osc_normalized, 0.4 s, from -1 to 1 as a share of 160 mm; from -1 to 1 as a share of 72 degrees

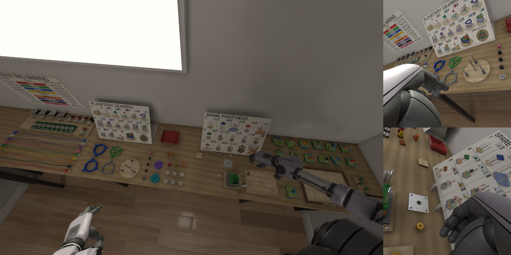R 268 -509 108, 1 0 -100, 95 33 1, 26, tips 15 26 124, 22 67 125, 5 67 125, -11 40 66, -27 38 59. L 369 319 271, 0 0 -100, -100 0 0, 96, tips 15 12 123, 26 -105 124, 5 -106 125, -16 -106 122, -40 -102 103. Base. Head -28 58. Camera 221 -32 961, 47 -25 -85, -47 -88 0

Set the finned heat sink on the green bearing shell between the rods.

[0.068, -0.349, -0.065, -0.002, 0.009, 0.221, 0.47, 0.000, 0.000, 0.000, 0.000, 0.000, 0.000, 0.000, 0.000, 0.000, 0.000, 0.000, 0.000, 0.000, 0.000, 0.000, 0.000, 0.000, 0.000, 0.000, 0.000, 0.000, -1.00, 0.000, 0.000, 0.000, 0.000, 0.000, 0.000, 0.000, 0.000, 0.000, 0.000, 0.000, 0.000, 0.000, 0.000, 0.000, 0.000, 0.000, 0.000, 0.000, 0.000]
